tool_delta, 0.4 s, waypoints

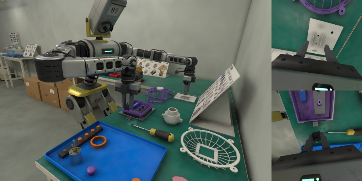R -30 291 612, -1 100 0, 92 1 -38, 25. L 364 317 920, 0 100 0, 50 0 86, 54. Base. Camera 375, 1 33 94, 100 -3 0

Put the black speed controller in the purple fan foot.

R572481517501500514475 L500500500 B500500500
